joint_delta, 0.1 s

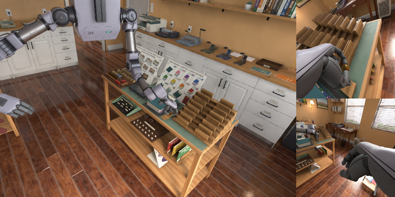R joints 5 65 81 117 -77 -41, 420 -479 307, -19 49 -85, 81 57 15, 14, tips 15 32 125, 22 62 125, 5 61 126, -11 40 66, -27 37 60. L joints 14 -2 63 -38 -61 73, 527 339 68, 1 0 -100, -52 -86 0, 8, tips 15 -30 108, 22 -60 110, 5 -45 63, -12 -42 56, -28 -39 51. Torso joints 628. Base. Camera 1247 -357 867, -68 46 -56, 51 86 8

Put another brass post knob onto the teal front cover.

R497502501502502499499t500500500i500500500r500500500l500500500 L455485583482410555492t501492498i499509495m500500500r500500500l500500501 B500500500
